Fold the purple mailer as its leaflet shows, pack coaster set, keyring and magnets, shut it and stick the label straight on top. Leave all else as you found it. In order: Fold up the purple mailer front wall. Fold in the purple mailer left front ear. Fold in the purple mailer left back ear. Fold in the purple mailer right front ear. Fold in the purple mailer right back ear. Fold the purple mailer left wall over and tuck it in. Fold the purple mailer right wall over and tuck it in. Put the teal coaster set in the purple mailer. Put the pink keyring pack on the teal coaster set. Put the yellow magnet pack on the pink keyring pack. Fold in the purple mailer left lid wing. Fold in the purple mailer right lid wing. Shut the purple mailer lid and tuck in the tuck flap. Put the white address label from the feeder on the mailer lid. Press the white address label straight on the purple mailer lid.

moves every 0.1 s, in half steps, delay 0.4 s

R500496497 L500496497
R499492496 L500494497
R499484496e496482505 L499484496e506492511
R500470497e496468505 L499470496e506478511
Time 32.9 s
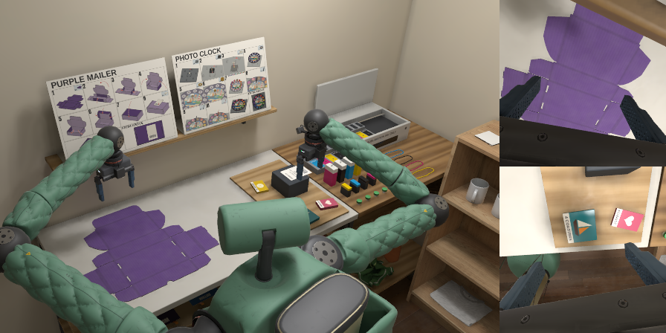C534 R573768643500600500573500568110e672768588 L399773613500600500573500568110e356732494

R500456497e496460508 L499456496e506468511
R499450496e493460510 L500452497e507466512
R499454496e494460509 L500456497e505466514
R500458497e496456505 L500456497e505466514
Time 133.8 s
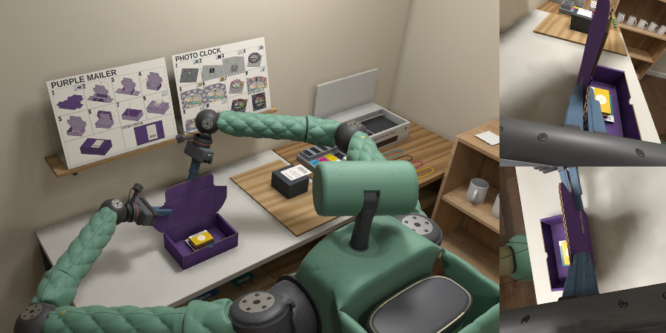C534 R465764617472591470441508580000e608718626 L446785604577538552556499417002e389753449

R513546490534518522500
R508538497530516520500
R504528499524512515500e506512501
R503506500508504504500e493498500 Le504500512
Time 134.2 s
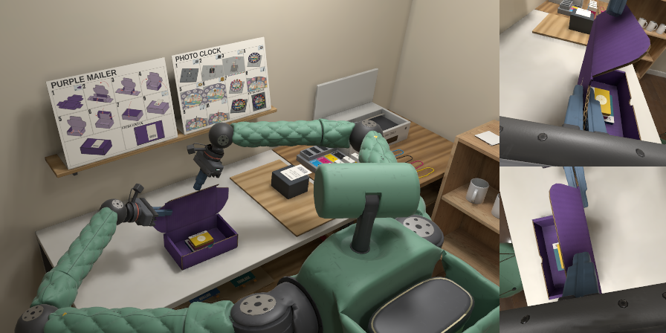C534 R469769611457590492451484585000e620719626 L446785603577537551556499417003e389754449

R501474502486492488500
R494454509472486479500 L500496500499498498517
R484444525469484478500
R500454537475486484500
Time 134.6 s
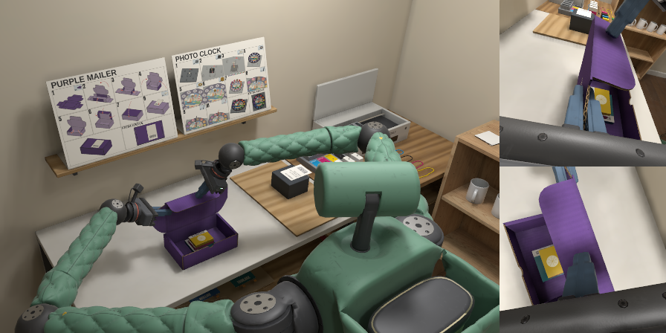C534 R470774611447584510460465585000e624719626 L446785604577537552556499417002e389753449

R547468552
R587486562499498498510e564508499 L500494493492500513500e502494516
R602494566500500500507e575508496 L487492482475502536500e497464522
R590508560496500498524e556516495 L472490473462502553500e494436532
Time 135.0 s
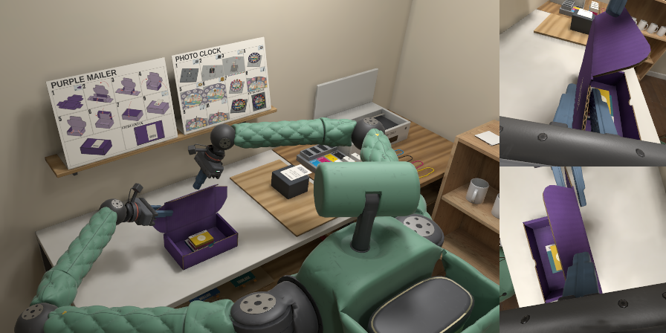C534 R468764616460591487448489585000e618716626 L446785604577537552557498418019e389753449

R571532554491496494500e530528497 L462494473459502558500e495414544
R549546546488494491536 L459498476460500557500e500404553
R534548535490496493500 L462498476462500553500
R520536520492498493500 L470496480471502542500
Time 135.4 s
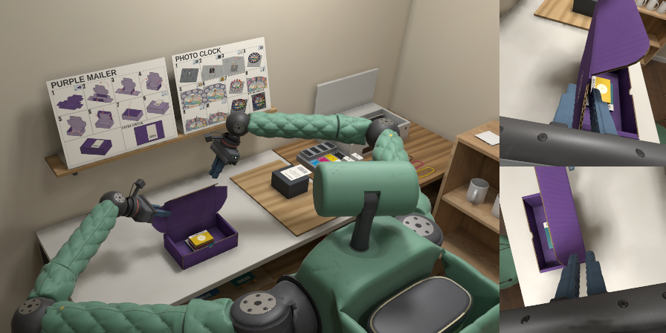C534 R488763630461591484447492584004e635717625 L442784600566561544556498417019e387744451

R509514506 L488494487486502521500
hold
hold
hold
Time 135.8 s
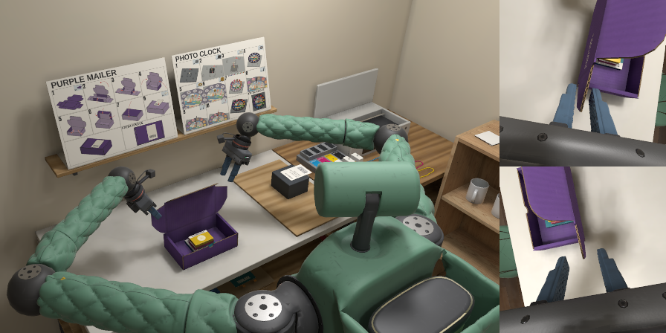C534 R496774638467591476444501583040e639722625 L434784596537590524557498418019e387726458

hold
hold
R499500498 L504498499
hold
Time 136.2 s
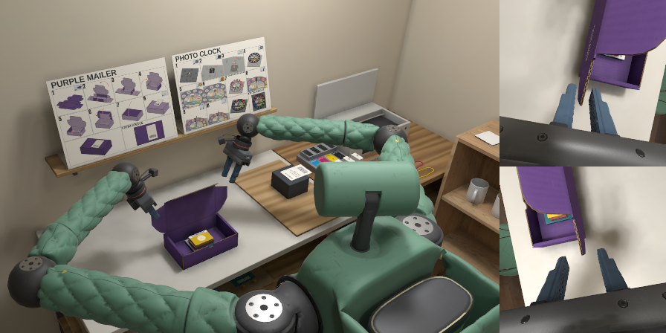C534 R496774638467591476444502583040e639722625 L434784595534591522557498418019e387725459

hold
hold
R494526489501500502494 L503494500501500502496
R487554482504500502476 L504492502504502502500
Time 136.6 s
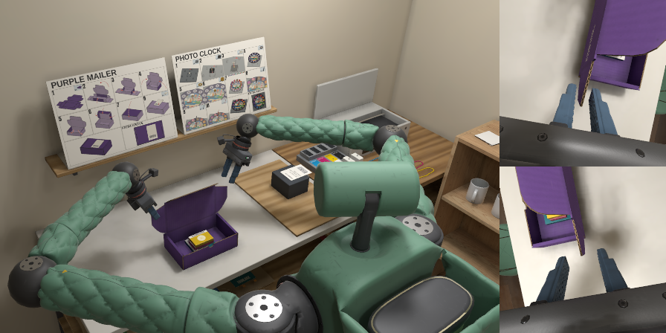C534 R496774638467591476444502583040e638722625 L434784596535591522557498418019e388725460

R488548484504502502500 L504494502504502502500
R493522490501502502484 L502498499501500502484
R496506495 L500500497
R501504494500504500500e484502502 L502502496500496500500
R503504488500526500500e500498500 L508502491500474500500
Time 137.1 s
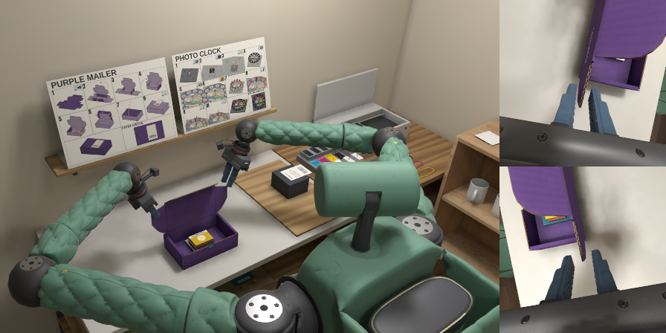C534 R494782636467591477444500583016e637726625 L435783596534591523556500417015e388725460

R507504482500552500500e516494498 L512502486500448500500
R506504475500568500500 L520502483500432500500
R505504474500574500500 L522502483500428500500e498484494
R501506472501576502500 L525504486500426500500
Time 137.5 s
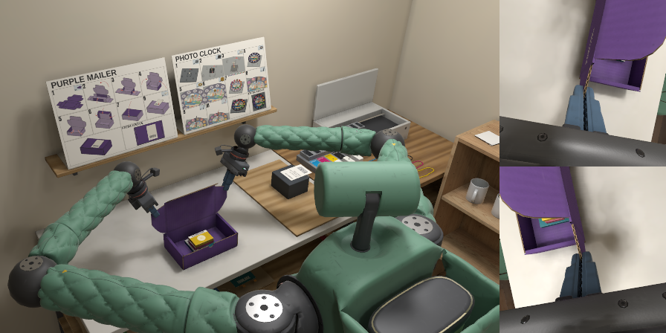C534 R493783635465591479447500585002e639725625 L435783596533591524559500419002e387724458

R498506471502574503500 L527504490503426500500
R497508470504572505500e481504504 L530506490506428501500e506564518
R496508468503574508500e470612500 L534506492507428502500e513612530
R492510466504578509500e459632498 L534508492511424502500e516592541
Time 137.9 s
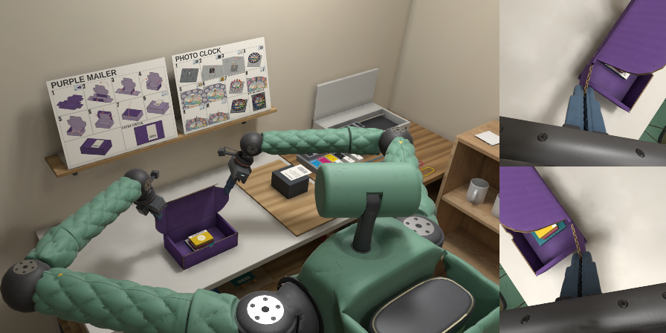C534 R495783630458591499495499600002e644721624 L439784593517591538591501458002e386720453

R495512464508584517500 L536512495518424501500
R493514468511572522500 L536514495521432502500
R500518467518554524500 L533518488528446507500
R507524470525534526500 L530524483534466512500
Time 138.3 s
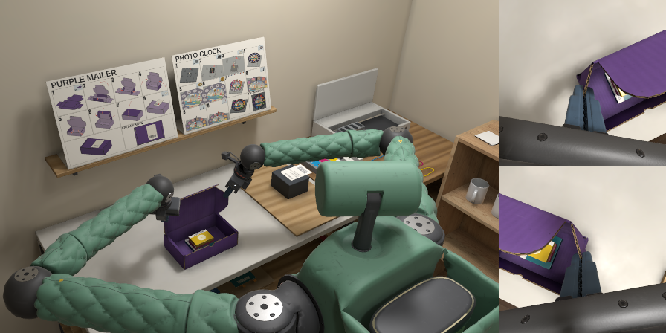C534 R494784624460588525547496588002e640735624 L444784590490588546599504514002e387734457

R514532469536516531500e504552489 L525534476543486520500e506550495
R519536468544506532500e515558486 L524540472546496528500
R518538471546502531500e515564484 L521542472544500529500
R513534478539500526518e511558484 L516538478538500524500
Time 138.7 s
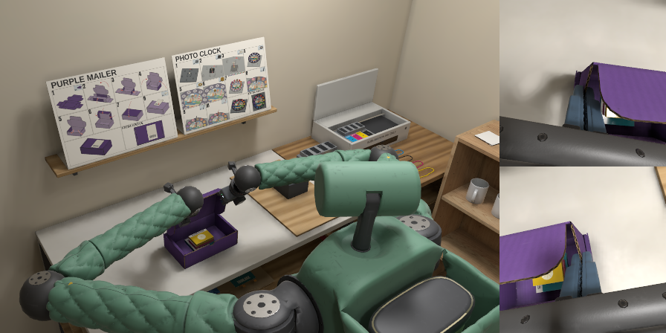C534 R493787617464577553583500555002e634746623 L451787589463577553582501557002e391743463

R508520487524500515500e504538489 L509524486522502513500
R504506492509500506500e499516496
Re496500501 L503502498502500499500
R504496495
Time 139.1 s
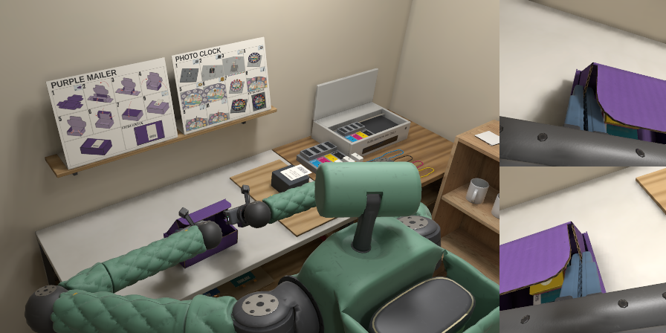C534 R497795611453547575585504552002e638758620 L455795583448546572580498559002e392755460

R516486475 L500500497499500498500
R530474453500498497500
R536462438496482485500e526468505
R533456438491464472507e543432510
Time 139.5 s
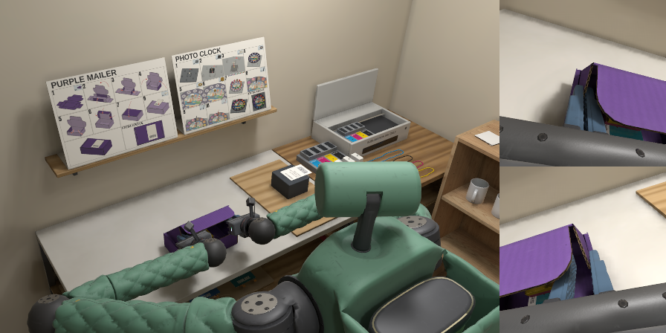C534 R498797610450539578585504552020e638759620 L456797583446538575581497559002e392757459

R525452446488454461500e544410512
R512454459488450457513e534404512
R497456472488448457500e517404510
R485462484488448457506e503406510 L500500497
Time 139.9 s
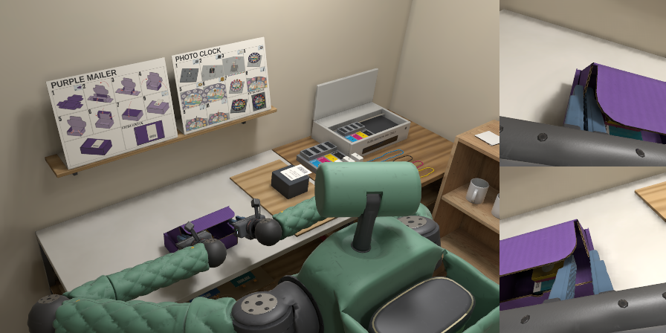C534 R504791600447545572580498560020e644752620 L456797583447538575581497559002e392756459

R476466491488450457500
R470468497486450455506
R466476501486448455500
R460482503486446455505
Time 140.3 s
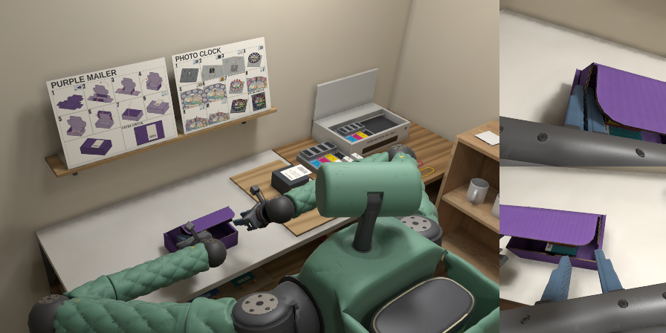C534 R505782592442567546550484585039e649732623 L456797583446538575581497559002e392756459

R454488505485442454500
R453494508487444452500
R456500508486448455500
R460504507487452460500
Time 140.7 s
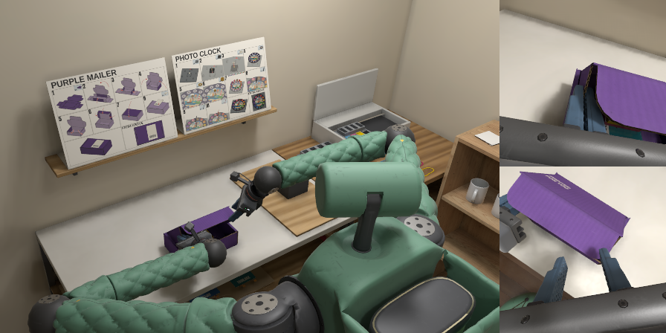C534 R499777593456588518507483598050e638716625 L456797583446538575581497559002e392757459

R463506508491456464500
R468506507492462469500e397498492
R481502504496478481500e432500493
R496498501500492493500e469500496
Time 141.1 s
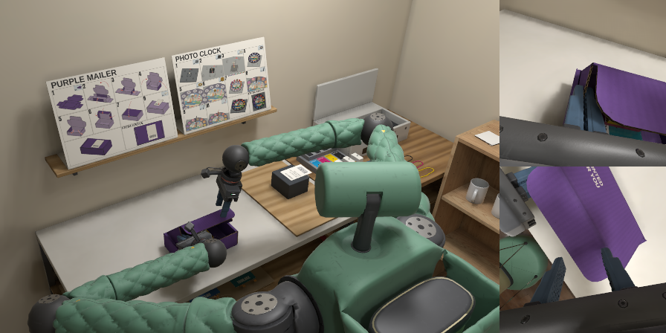C534 R488777595486599495464499593050e616711626 L456797583446538575581497559002e392756459

R504498499
hold
hold
hold
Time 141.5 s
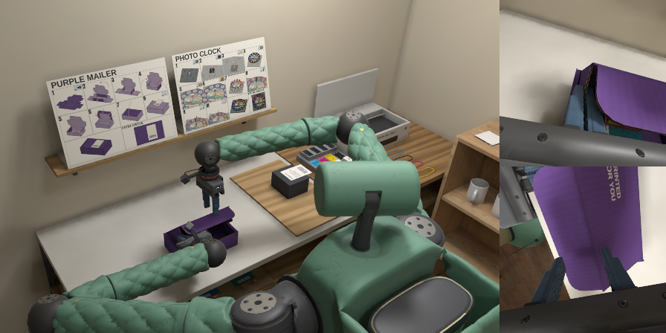C534 R482778597507599489445513582050e602709625 L456797582447538575581497559002e392757459

hold
R504498499
hold
hold
hold
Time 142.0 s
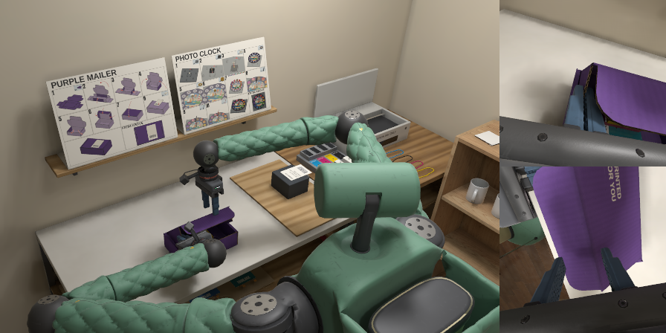C534 R482778597507599490445513582050e602709625 L456797582447538575581497559002e392757459

R506520498501498502500
R509538496501496502500
R508534497
R503516498 L502500499499500498518
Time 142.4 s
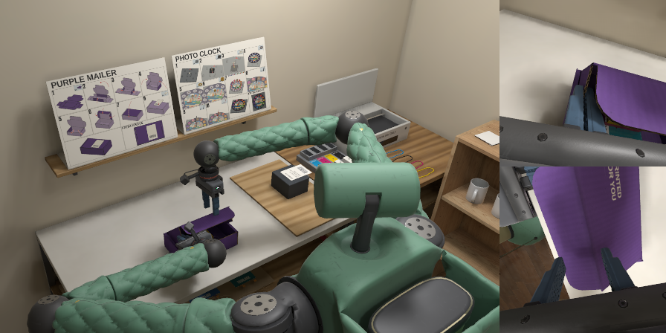C534 R483778597507599490445513582050e603709625 L456797582447538575581497559002e392757459

R503504498
hold
hold
L506494495
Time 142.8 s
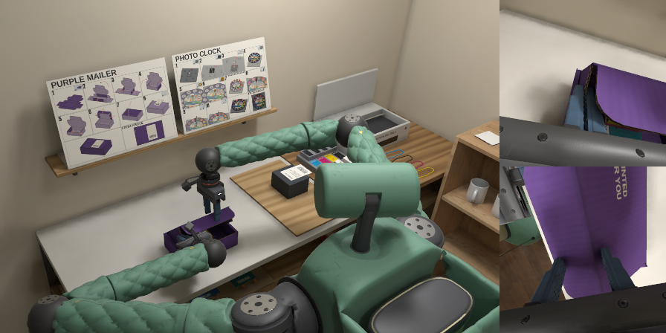C534 R484785596507599490443512582050e603713625 L456797582447538575581497559002e392757459

L518484477
L524476459497504500513
L494486455487520502500e477462440
L460500463474540505516e462428396
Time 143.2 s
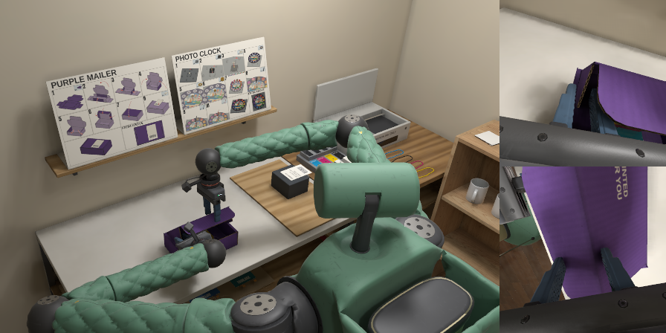C534 R484785596507599490443512582050e603713625 L456797582447539575581497559020e392757459

L456508485463558508500e465406404
L472514506454572509516e476392441
L488514517453570508500e487398482
L491512522458564507500e493402508
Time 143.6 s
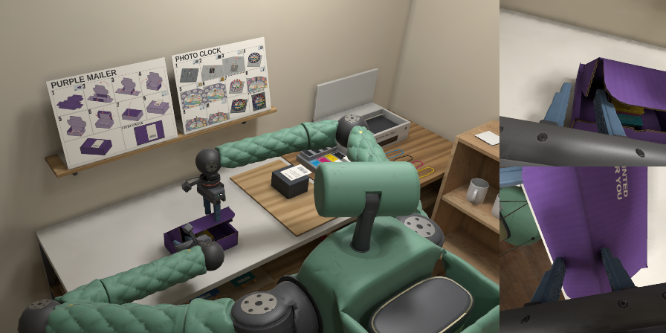C534 R484785596506599490443512582050e603712625 L455795574458546578589504546049e387749446

Re489504498 L494510519462558506515e501402534
L495508516463554508500
L496508515465552506500
L495504516466550505500
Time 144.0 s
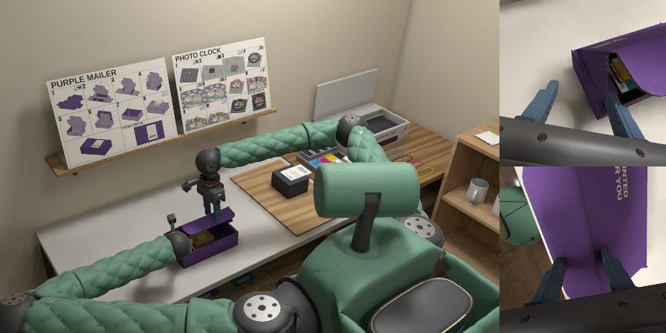C534 R484785596507599490443512582050e604712625 L450799577493569572598517493065e384727438

L495508516466552508516
L496510515464554509500
L499510516463556508500e517522580
L504512515466550505500e517544580
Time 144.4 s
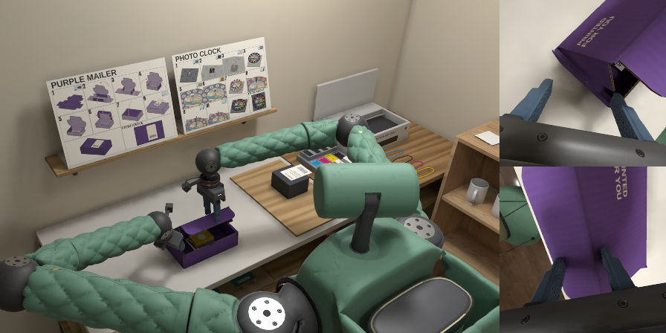C534 R484785596507599490443512582050e603712625 L448801580514586550586514452080e386707449

L511522512481526502500e515542564
R503500498505500504500 L518526511496508501500e512532546
R502506499522500516500 L514524505e508522527
R500514503536500525500 L504514499
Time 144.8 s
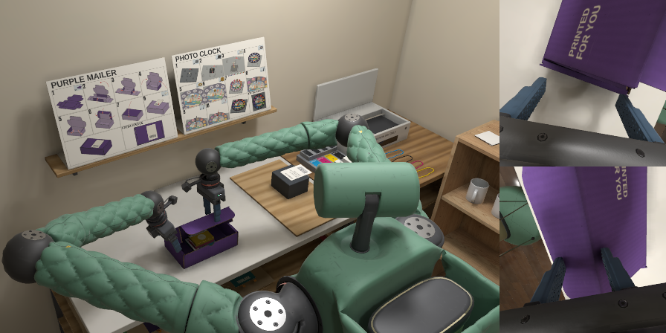C534 R484785596507599490443512582050e603712625 L447804584522596519560502420096e389707463

R499520506540500527500 L503514498
R494526509536500525500
R492532513522500516500
R491536514
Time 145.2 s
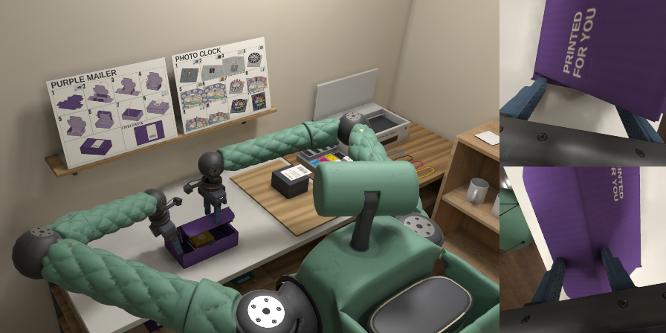C534 R484787596497600505443494582050e606710625 L449808586523596516557500418096e391710467

R490534517496500498500
R491530514491500494500
R494524512
R498520507502500503500
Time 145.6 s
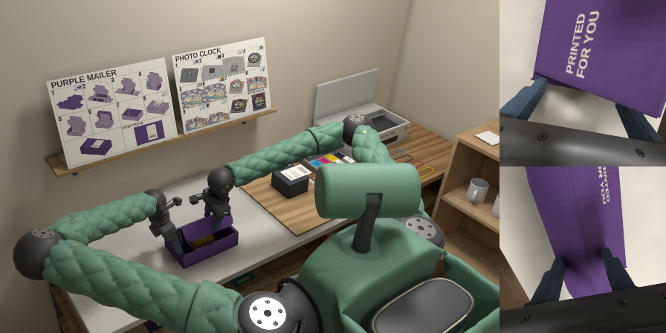C534 R482793599485596522445473579050e607713626 L449808586523596516557500418096e391710468

R503520498516500511497
R508522491529500518508e504508502
R515520484536498525500
R516516481530498520500
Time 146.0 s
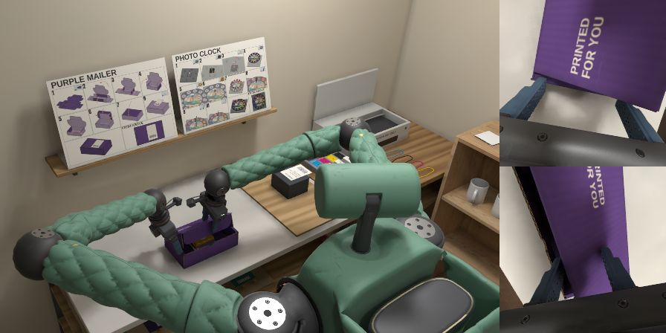C534 R480799601486597520445476580051e606716626 L449808586524596516557500418096e391710468

R512510489500500500500
R505502496473500480500
R503500500461500472500
R503504500460500470490
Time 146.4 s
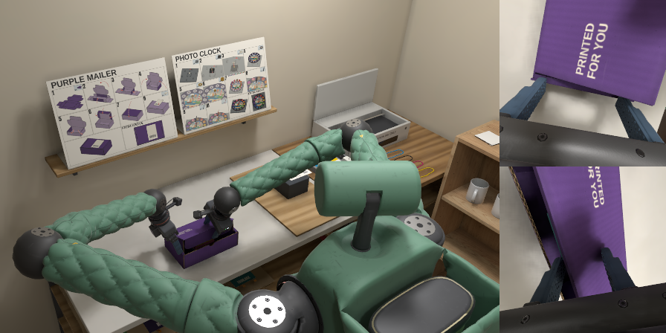C534 R482803598471586541450450571050e608718626 L449808586524596516557500418096e391710468

R506510495462500473500
R510514490465500476500
R510520487466500475504e472522499
R510524490470500477500e468522497
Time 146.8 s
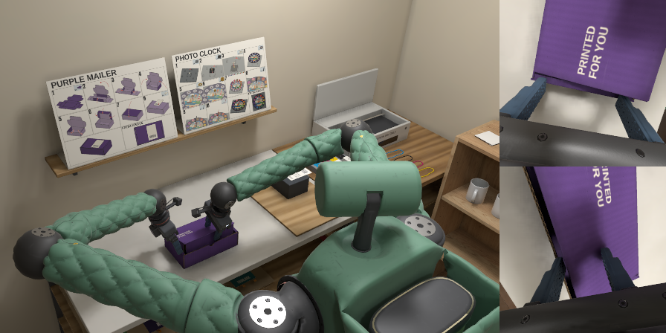C534 R483803597486597520444476579050e606718626 L449808586524596516557500418096e391710468

R505522494474500479500
R503514498478500484500
hold
hold
